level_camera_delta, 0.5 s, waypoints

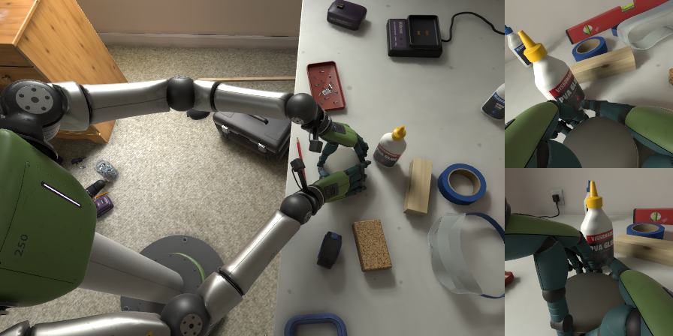R 139 881 401, 3 71 71, 99 -11 6, 96, tips 17 20 127, 27 144 97, 2 126 119, -15 133 108, -39 125 83. L 166 864 415, 3 97 -24, -100 2 -6, 96, tips 15 10 124, 21 -106 124, 4 -104 125, -13 -100 121, -28 -99 105. Camera 903, -8 90 42, 100 9 0

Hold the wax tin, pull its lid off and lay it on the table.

R500500501500500499488t500520498i500500500m503478507r500500500l500500500 L500498499500500506488t501454502i499527505m500516500r500503500l500501501
